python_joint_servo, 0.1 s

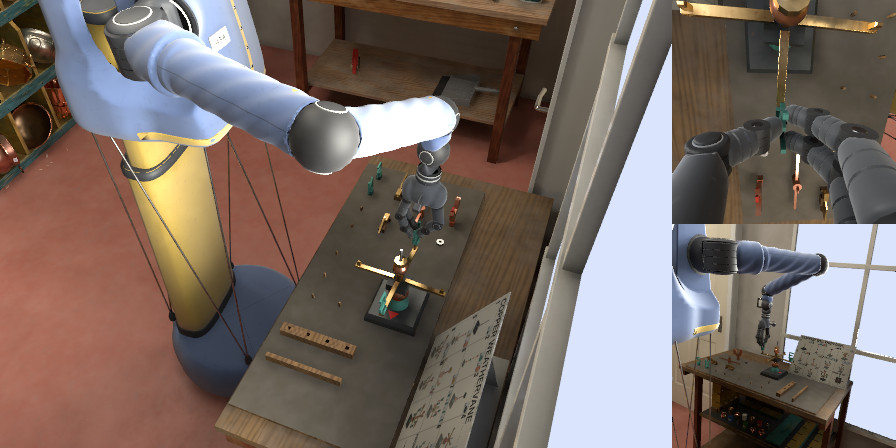R joints 97 29 -118 106 -67 3 -9, 692 -134 210, -7 -2 -100, -99 11 7, 0, tips 0 -12 176, 15 9 177, -15 9 177. Torso joints 904. Base. Camera 887 -1278 1413, -24 65 -72, 95 32 -3
arm.servo_j([1.693, 0.513, -2.063, 1.850, -1.173, 0.048, -0.150])
arm.gripper.move(0.000)
arm.move_thumb(0.000, -0.012, 0.176)
arm.move_index(0.015, 0.009, 0.177)
arm.move_middle(-0.015, 0.009, 0.177)
torso.move(0.904)
base.move(0.000, 0.000, 0.000)

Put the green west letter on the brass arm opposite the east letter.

arm.servo_j([1.693, 0.514, -2.070, 1.849, -1.166, 0.046, -0.154])
arm.move_thumb(0.000, 0.010, 0.165)
arm.move_index(0.015, -0.008, 0.170)
arm.move_middle(-0.015, -0.008, 0.170)
